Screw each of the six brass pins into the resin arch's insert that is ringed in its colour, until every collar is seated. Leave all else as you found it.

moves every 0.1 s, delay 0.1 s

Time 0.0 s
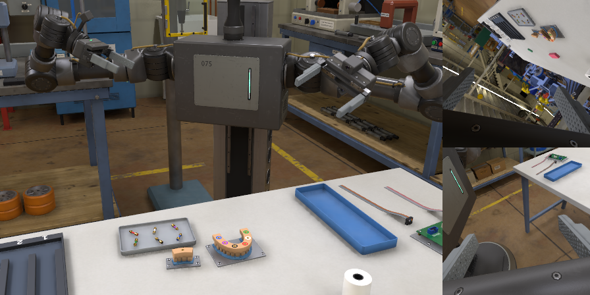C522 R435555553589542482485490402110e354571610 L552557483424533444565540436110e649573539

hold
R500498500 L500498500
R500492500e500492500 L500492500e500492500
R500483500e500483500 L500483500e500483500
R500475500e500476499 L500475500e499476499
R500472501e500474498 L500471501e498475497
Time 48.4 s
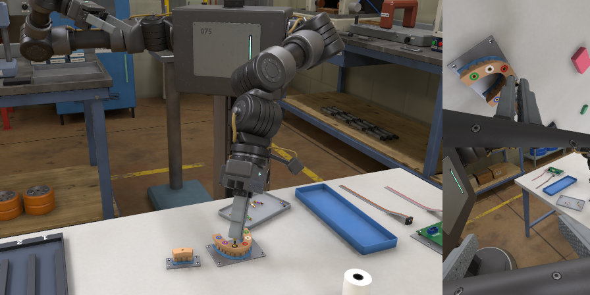C522 R435530553589542482485490402110e354546610 L507603418483587453460450423006e553529501

L500502500494535481507
L500502500497516491500
L499500499499504498500
L499499500
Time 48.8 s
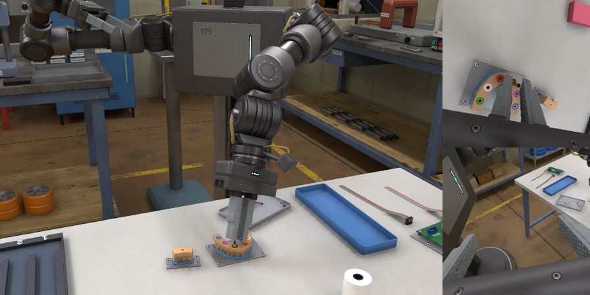C522 R435530553589542482485490402110e354546610 L507604418483587453417462459012e551526502

hold
hold
hold
hold
hold
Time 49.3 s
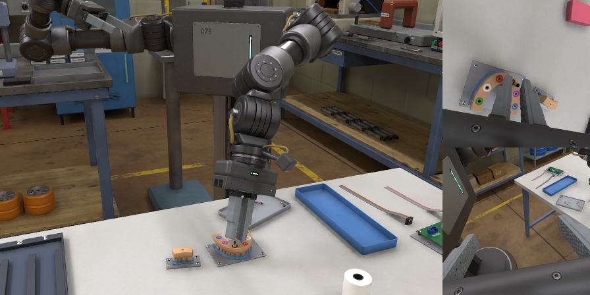C522 R435530553589542482485490402110e354546610 L507604418483587453417462459012e551526502

L500500500504480511500
L500500500508460522500
L500500500510447528500
L501500500510446529500
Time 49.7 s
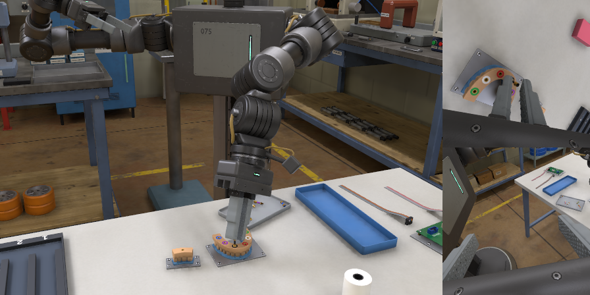C522 R435530553589542482484490402110e354546610 L506603418483587453452451427012e552528501

L500500500510446529500
L501500500510446529500
L500500500511446529500
L500500500510446529500
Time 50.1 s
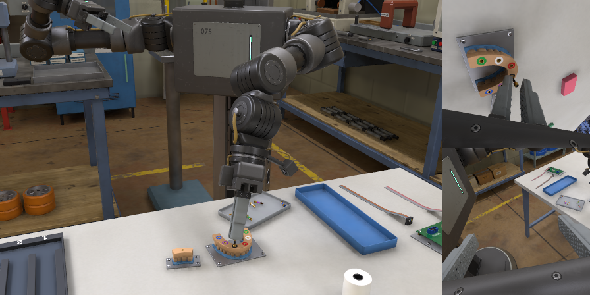C522 R435530553589542482484490402110e354546610 L507604418483587453531460414012e553533500

L500500500510446529500
L500500500510446529500
L500499500510446530500
L500500500511446530500
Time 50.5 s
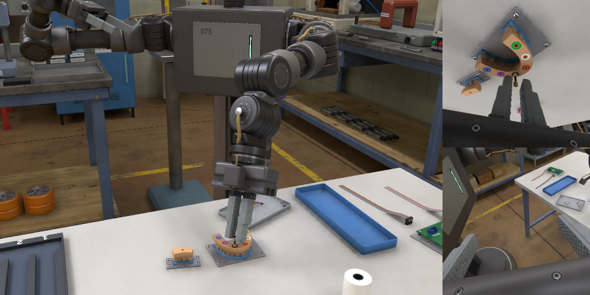C522 R435530553589542482485490402110e354546610 L506603418483587453586489450012e553537500

L501500500511447529500
L500501500511446529500
L500500500510446529500
L500500501510446529500
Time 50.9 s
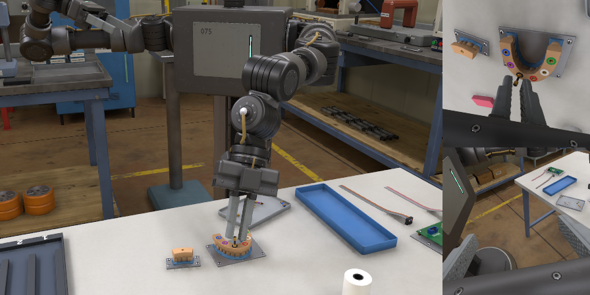C522 R435530553589542482485490402110e354546610 L506604418483587453594529520012e553541500

L501499500510446529500
L500500500511446529500
L499500500511446529500
L499501501511446529500
